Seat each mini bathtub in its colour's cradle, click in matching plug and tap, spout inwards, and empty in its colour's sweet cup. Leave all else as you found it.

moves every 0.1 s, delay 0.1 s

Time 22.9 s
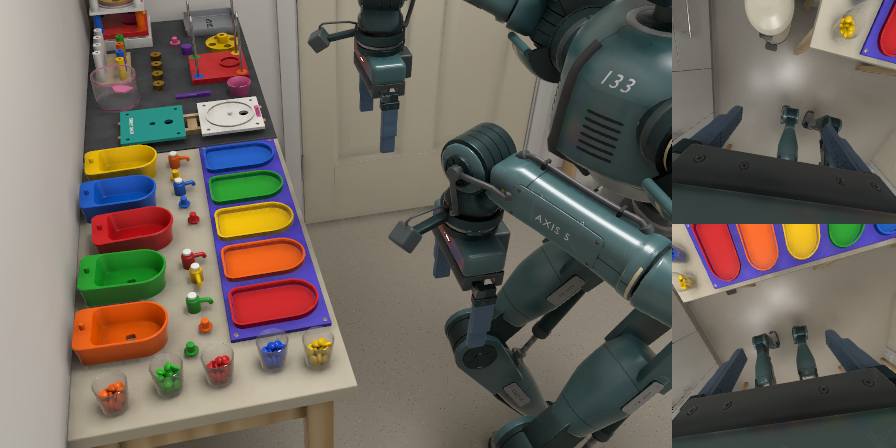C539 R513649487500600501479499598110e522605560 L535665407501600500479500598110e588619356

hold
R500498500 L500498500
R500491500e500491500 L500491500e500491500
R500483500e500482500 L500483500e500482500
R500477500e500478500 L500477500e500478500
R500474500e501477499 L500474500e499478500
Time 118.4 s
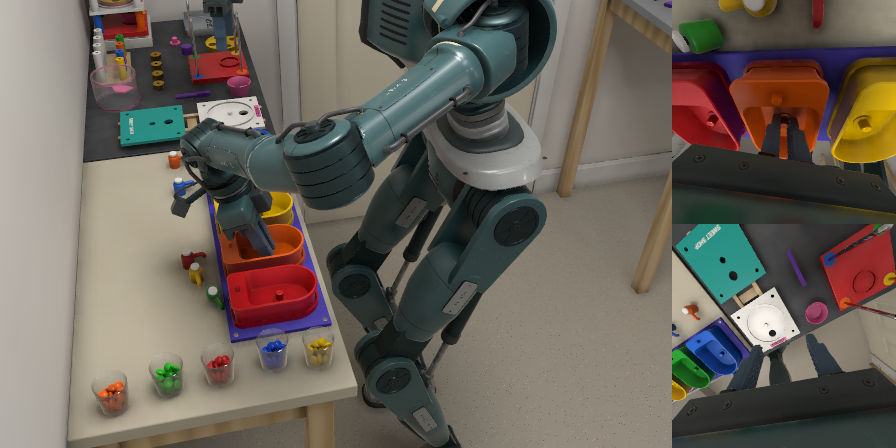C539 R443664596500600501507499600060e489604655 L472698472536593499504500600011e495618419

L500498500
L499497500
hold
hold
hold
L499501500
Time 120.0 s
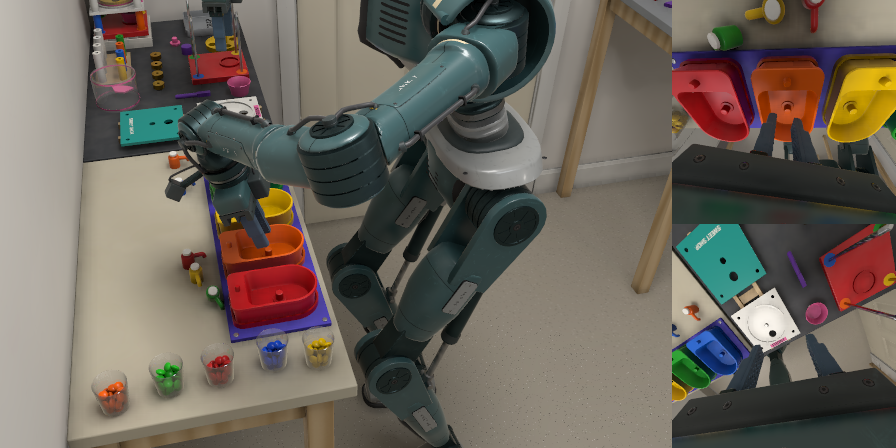C539 R443664596501600501507499600060e489604655 L469688470529595507502492600022e499614414

L484490476514498512500
L482495474514499512500
L482498473515499512500
L482500474515500512500
L482503474515500512500
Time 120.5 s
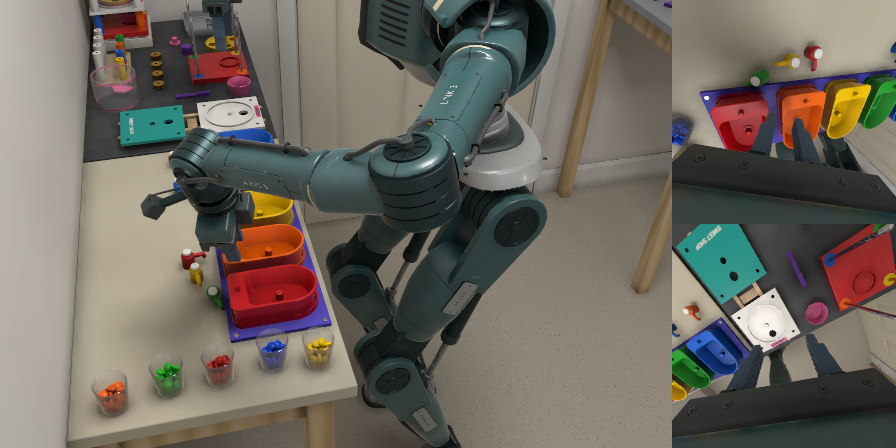C539 R443664596500600501507499600060e489605655 L460683456507594534504466594025e518613403

L483507476514501512500
L485512477513502512500
L490516484510502509500
L494517491507501506500
L497511497
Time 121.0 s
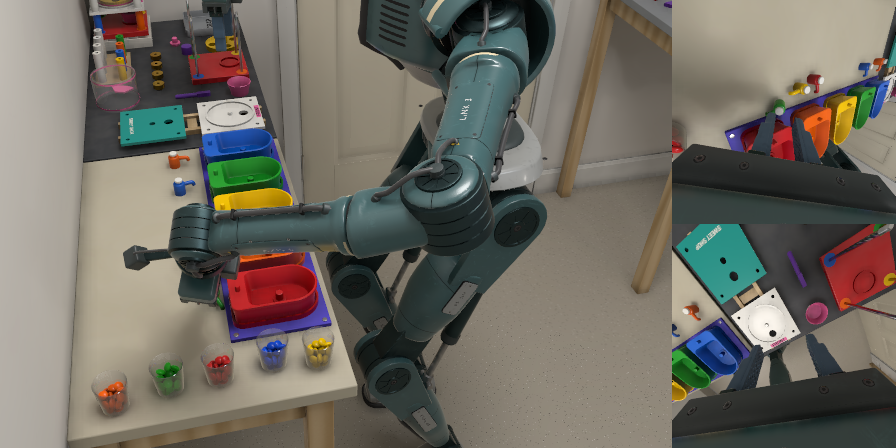C539 R443664596500600501507499600060e489605655 L452689445491583555514447583025e526618400

L499504499501500501500
hold
hold
L501504503499500501500
L501507506
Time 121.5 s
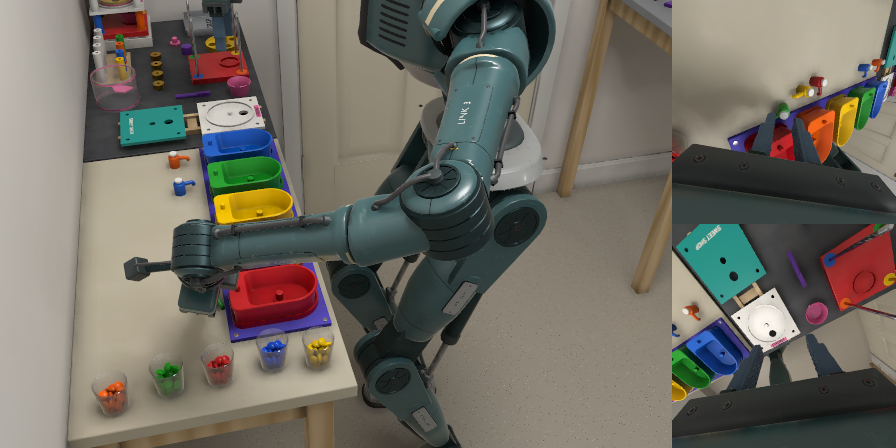C539 R443664596500600501507499600060e489605655 L452691445490582556515445582025e526620401

L500510507
L499510507
L499509506e495500502
L499507505
L499505504
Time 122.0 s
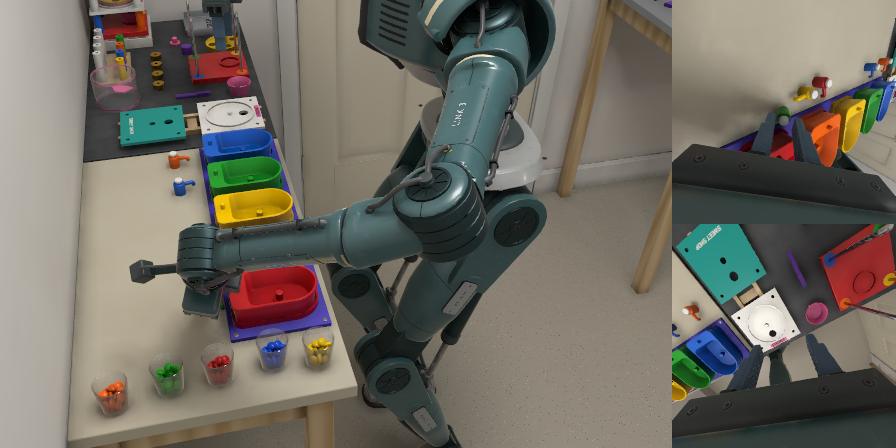C539 R443664596500600501507499600060e489605655 L452696448489582556516446583025e525621401

L500505503
L499503502
hold
hold
L500500500500500500475
hold
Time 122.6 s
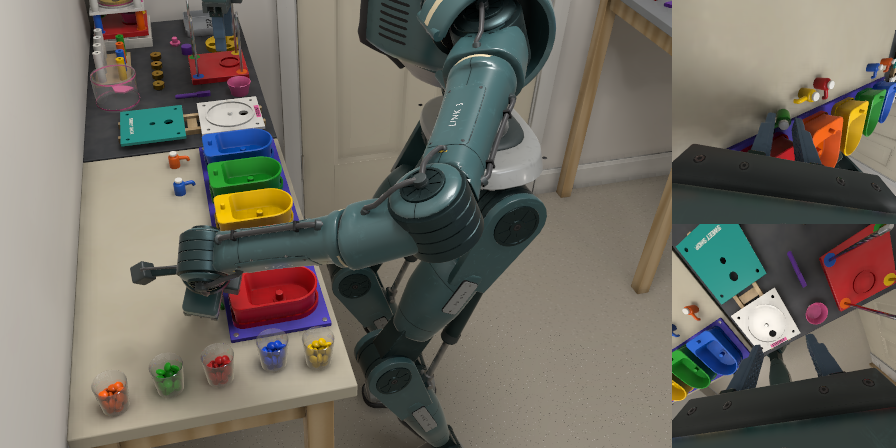C539 R443664596500600501507499600060e489604655 L452698449489582556516446583025e524622402

hold
hold
hold
hold
L501499500
L500489501499498500500
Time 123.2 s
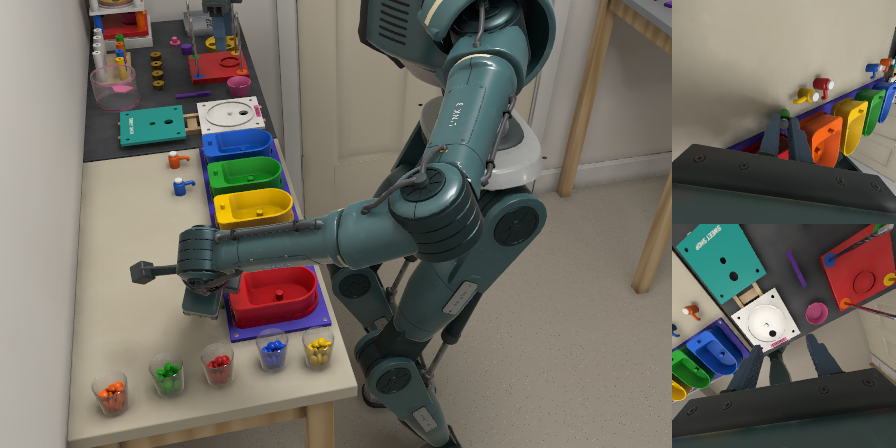C539 R443664596500600501507499600060e489604655 L451697449489582556516446583012e524622402

L500476503498496499500
L498469510496492499500
L496469519494487498500
L495475527493484497500
L495484530492483496500
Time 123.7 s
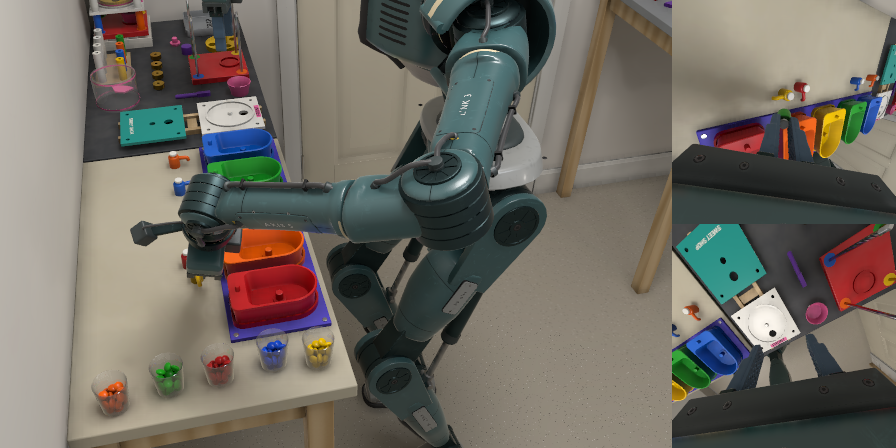C539 R443664596500600501507499600060e489604655 L450683457482587546498453588012e525615401

L495491532493483495500
L495494534493483495500e472492510
L495497535493482495500e467493514
L495499535494482495500e464495518
L496500535494483494500e462497522
